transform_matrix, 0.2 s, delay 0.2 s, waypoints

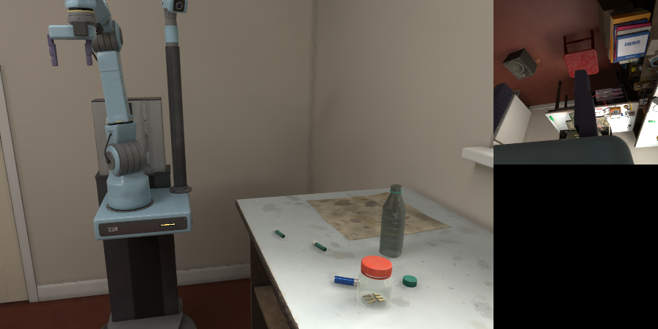R 359 -38 1370, 0 0 -100, 0 100 0, 72. Base. Camera 1478 174 1367, -95 17 -25, 18 98 -1
matrix: -1.000 0.000 0.000 0.359 0.000 1.000 0.001 -0.038 0.000 0.001 -1.000 1.370; gripper: 0.072
base: 0.000 0.000 0.000

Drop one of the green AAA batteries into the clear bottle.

matrix: -1.000 0.000 0.000 0.359 0.000 1.000 0.000 -0.037 0.000 0.000 -1.000 1.370
base: 0.000 0.074 0.000
